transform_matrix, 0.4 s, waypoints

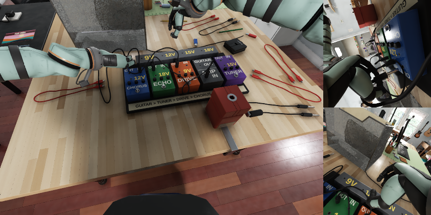R 675 -45 187, -5 34 -94, 99 16 0, 14, tips 15 21 91, 14 58 91, 5 36 63. L 626 111 121, 83 -19 -52, 19 98 -5, 4, tips 14 -27 90, 16 -47 91, 6 -38 53. Base. Head -1 44. Camera 194 -2 472, 54 -2 -84, -2 -100 1
right matrix: -0.149 0.987 -0.052 0.675 0.928 0.158 0.336 -0.045 0.340 0.002 -0.940 0.187; gripper: 0.014; thumb: 0.015 0.021 0.091; index: 0.014 0.058 0.091; middle: 0.005 0.036 0.063
left matrix: -0.516 0.191 0.835 0.626 0.053 0.980 -0.191 0.111 -0.855 -0.054 -0.516 0.121; gripper: 0.004; thumb: 0.014 -0.027 0.090; index: 0.016 -0.047 0.091; middle: 0.006 -0.038 0.053
base: 0.000 0.000 0.000
head: -0.024 0.769

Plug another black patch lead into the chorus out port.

right matrix: -0.149 0.987 -0.053 0.674 0.928 0.158 0.336 -0.005 0.340 0.001 -0.940 0.117
left matrix: -0.516 0.191 0.835 0.626 0.054 0.980 -0.191 0.112 -0.855 -0.053 -0.516 0.121; gripper: 0.000; thumb: 0.015 -0.035 0.087; index: 0.018 -0.038 0.084
